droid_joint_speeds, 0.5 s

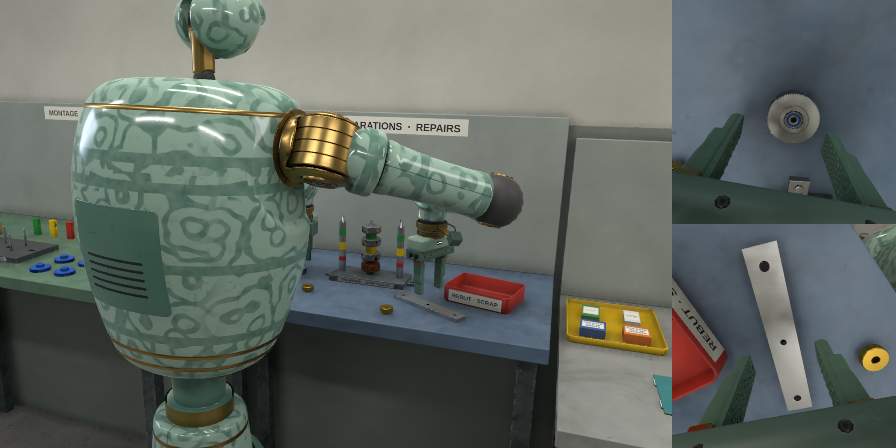R joints 70 48 -81 96 103 -99 8, 474 -265 906, 0 0 -100, -94 34 0, 56. L joints 65 19 -70 74 95 -112 0, 526 121 890, 1 4 -100, 100 5 1, 72. Torso joints 377. Base. Camera -737 -712 1372, 84 48 -25, 50 -87 1

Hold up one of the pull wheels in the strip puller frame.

[0.00, 0.00, 0.00, 0.00, 0.00, 0.00, 0.00, 0.49, 0.17, -0.35, -0.39, 0.22, -0.02, -0.51, -0.14, 0.34, 0.000, 0.000, 0.000, 0.000]
